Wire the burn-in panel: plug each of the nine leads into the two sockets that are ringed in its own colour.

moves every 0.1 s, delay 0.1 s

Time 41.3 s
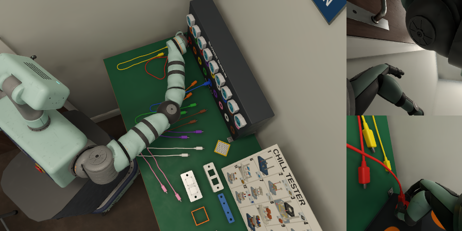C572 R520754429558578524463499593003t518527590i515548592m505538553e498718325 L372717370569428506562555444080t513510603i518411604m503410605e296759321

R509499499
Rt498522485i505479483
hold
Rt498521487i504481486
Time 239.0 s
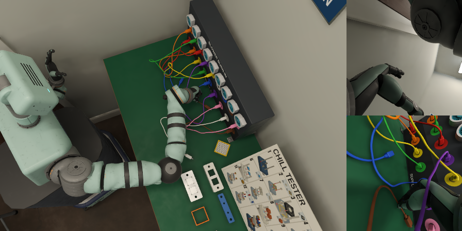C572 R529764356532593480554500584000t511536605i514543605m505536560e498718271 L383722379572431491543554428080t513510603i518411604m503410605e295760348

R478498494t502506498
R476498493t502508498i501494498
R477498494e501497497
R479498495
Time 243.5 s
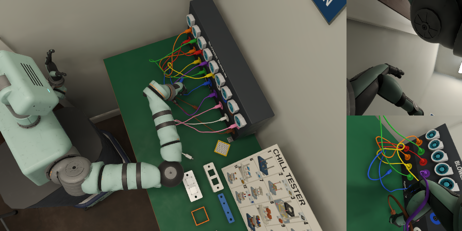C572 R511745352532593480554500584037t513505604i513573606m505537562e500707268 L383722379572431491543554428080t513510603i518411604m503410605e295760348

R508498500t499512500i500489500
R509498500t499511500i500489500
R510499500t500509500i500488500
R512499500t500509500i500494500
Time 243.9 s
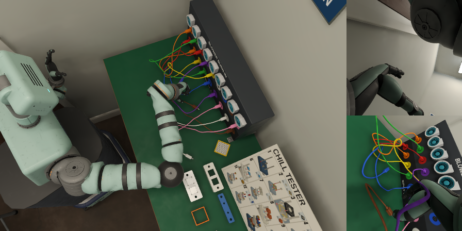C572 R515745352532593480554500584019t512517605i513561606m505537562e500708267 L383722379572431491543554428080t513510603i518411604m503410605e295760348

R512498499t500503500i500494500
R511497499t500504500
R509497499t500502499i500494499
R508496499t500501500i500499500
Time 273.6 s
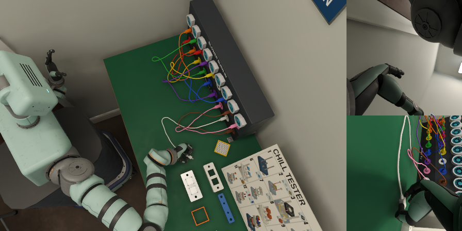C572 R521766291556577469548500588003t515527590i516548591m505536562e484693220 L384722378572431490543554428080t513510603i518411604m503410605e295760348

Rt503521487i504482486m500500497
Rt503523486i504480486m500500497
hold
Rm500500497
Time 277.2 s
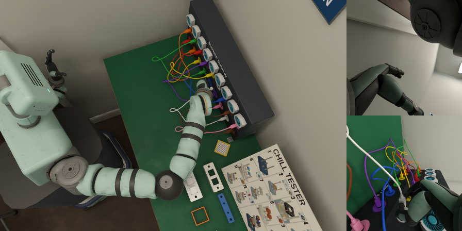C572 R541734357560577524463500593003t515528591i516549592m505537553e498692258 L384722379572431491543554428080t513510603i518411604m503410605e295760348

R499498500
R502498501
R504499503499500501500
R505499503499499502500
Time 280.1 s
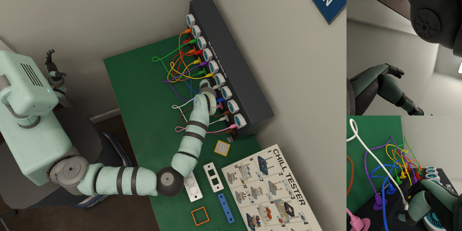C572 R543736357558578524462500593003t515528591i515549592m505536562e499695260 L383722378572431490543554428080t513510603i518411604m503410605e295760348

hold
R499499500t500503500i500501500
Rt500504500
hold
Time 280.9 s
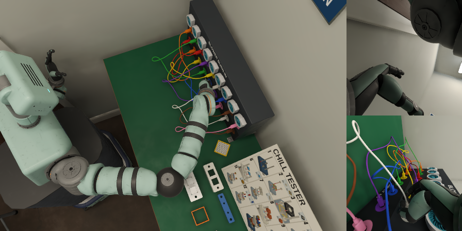C572 R543737357557578524462500592000t515534591i515551592m505536562e499695260 L384722379572431491543554428080t513510603i518411604m503410605e295760348

R503498501t501510493i503487493m500500498
R505498501t502517486i504481487m500500497
R506499501t502517486i503483487
R506499501t500516489i499486491m500500497
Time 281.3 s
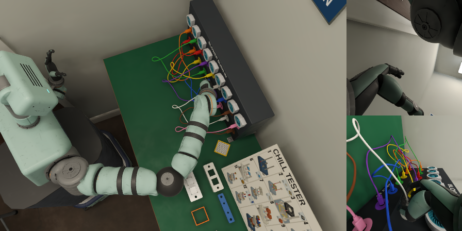C572 R544737357557578524462500592000t518537588i520545589m505537560e499695261 L383721378572431490543554428080t513510603i518411604m503410605e295760348

Rt501517488i502484489
Rm500500497
Rt502518487i504483488
Rm500500497
Rt502517487i504483488
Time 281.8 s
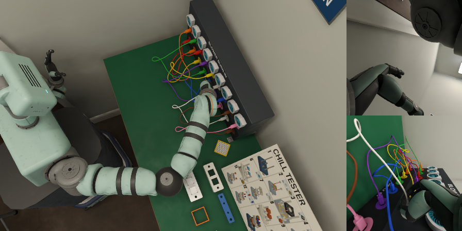C572 R544737357557578524462500592000t517538588i516546590m506537556e499696261 L383721378571431490543554428080t513510603i518411604m503410605e295761348

R503498501t500510493i502489493m500500501
R501498500500500500500t499495500i500502499m500500505
R500498500t497485502i498512501m500501506
R500498499t497483503i498513502m500500505
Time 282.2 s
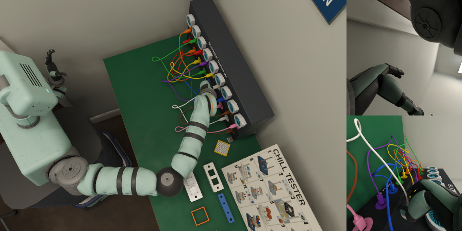C572 R544737357558578524461500592000t517537588i516546589m506536558e499696260 L384722379572431491543554428080t513510603i518411604m503410605e295761348

R498498498t497484504i498512503m500500504e499495499
R497498498t499491501e499496499
R496496498t500497500m499500503
R493492498i500500499
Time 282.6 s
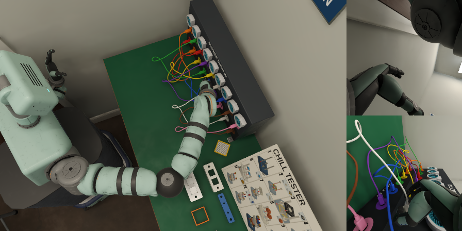C572 R544737357558578524462500592015t514520591i514559592m506537562e499694260 L384722379572431491543554428080t513510603i518411604m503410605e295760348

R485487495t500501500i500499500m499500500
R477483491m500500499
R468481487
R461481485
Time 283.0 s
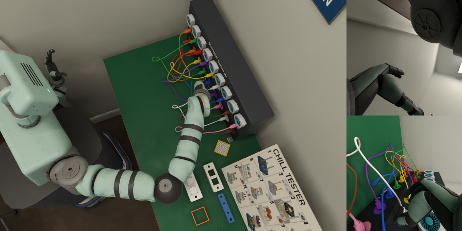C572 R536731354558578524462500592015t514520591i514558592m505537563e498690255 L384722379572431491543554428080t513510603i518411604m503410605e295760348

R458487484
R459492484
R466489486
R474485490
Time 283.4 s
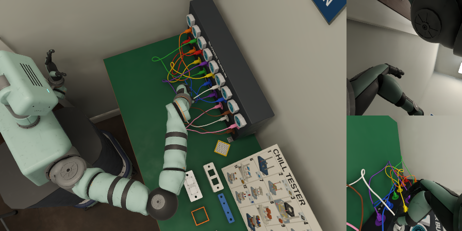C572 R519726347558578524462500592014t514520591i514558592m505536562e494685245 L383722379572431490543554428080t513510603i518411604m503410605e295760348

R482485494
R489490496e497493499
R495495498
hold
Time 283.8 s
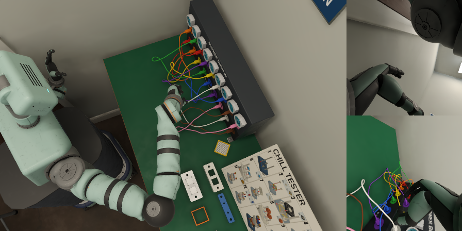C572 R512721344558578524462500592014t514520591i514558592m505536562e492681241 L383722379572431490543554428080t513510603i518411604m503410605e295760348

R499498500
hold
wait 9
R499499499500501500500
hold
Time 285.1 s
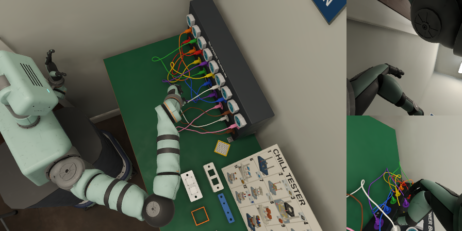C572 R512721344558578524462500592014t514520591i514558592m505536562e492681241 L383722379572431491543554428080t513510603i518411604m503410605e295760348

R499498500
hold
hold
hold
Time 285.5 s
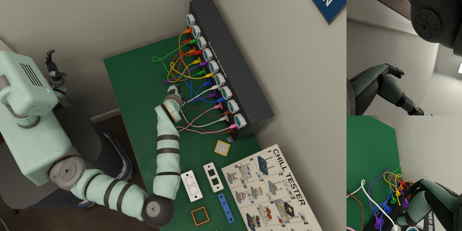C572 R512721344558578523462500593014t514520591i514558592m505536562e492681241 L383722379572431491543554428080t513510603i518411604m503410605e295760348

done
